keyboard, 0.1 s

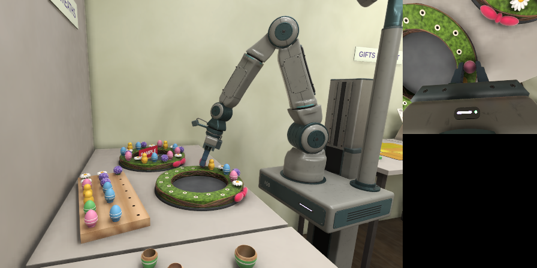R 15 302 930, -31 95 3, 9 0 100, 27. Base. Camera 358, 1 19 98, 100 -3 0

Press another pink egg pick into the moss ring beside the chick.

> x12
